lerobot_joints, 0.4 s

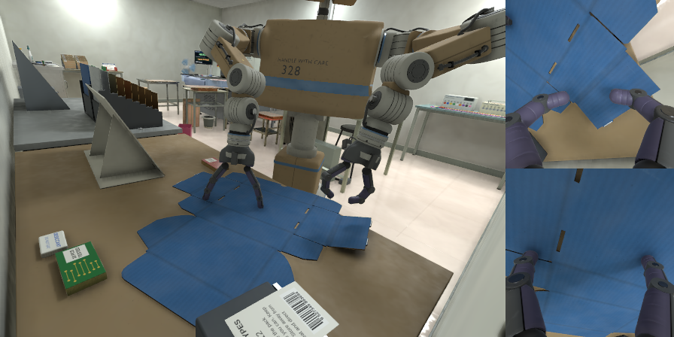R joints 88 -5 -123 59 -54 5 57, 481 -78 15, 17 4 -98, -23 97 0, 126, tips 0 -75 146, 0 76 146. L joints 97 29 -118 94 -50 1 100, 446 187 70, 15 -21 -96, -55 79 -26, 46, tips 0 31 130, 0 -32 130. Torso joints 520. Base. Camera 1021 178 352, -87 -33 -38, -39 92 8
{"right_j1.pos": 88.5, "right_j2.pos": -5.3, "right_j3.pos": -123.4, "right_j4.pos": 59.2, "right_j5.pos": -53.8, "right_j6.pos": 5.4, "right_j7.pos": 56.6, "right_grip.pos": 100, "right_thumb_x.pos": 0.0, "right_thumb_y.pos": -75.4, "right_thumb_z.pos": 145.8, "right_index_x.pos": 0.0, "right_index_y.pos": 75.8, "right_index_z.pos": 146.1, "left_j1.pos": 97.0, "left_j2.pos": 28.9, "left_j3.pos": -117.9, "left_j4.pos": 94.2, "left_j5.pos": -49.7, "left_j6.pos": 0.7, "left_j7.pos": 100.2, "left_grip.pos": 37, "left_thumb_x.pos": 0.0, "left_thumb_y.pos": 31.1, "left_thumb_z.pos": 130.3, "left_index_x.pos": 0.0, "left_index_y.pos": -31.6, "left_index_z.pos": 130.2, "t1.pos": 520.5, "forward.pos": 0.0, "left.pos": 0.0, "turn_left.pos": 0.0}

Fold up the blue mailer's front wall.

{"right_j1.pos": 87.0, "right_j2.pos": -5.9, "right_j3.pos": -124.1, "right_j4.pos": 57.5, "right_j5.pos": -53.0, "right_j6.pos": 5.5, "right_j7.pos": 56.2, "right_grip.pos": 95, "right_thumb_x.pos": 0.0, "right_thumb_y.pos": -64.2, "right_thumb_z.pos": 149.9, "right_index_x.pos": 0.0, "right_index_y.pos": 63.3, "right_index_z.pos": 150.1, "left_j1.pos": 93.5, "left_j2.pos": 24.6, "left_j3.pos": -117.0, "left_j4.pos": 113.6, "left_j5.pos": -49.7, "left_j6.pos": -17.5, "left_j7.pos": 120.5, "left_grip.pos": 37, "left_thumb_x.pos": 0.0, "left_thumb_y.pos": 31.6, "left_thumb_z.pos": 130.1, "left_index_x.pos": 0.0, "left_index_y.pos": -32.1, "left_index_z.pos": 130.1, "t1.pos": 518.9, "forward.pos": 0.0, "left.pos": 0.0, "turn_left.pos": 0.0}
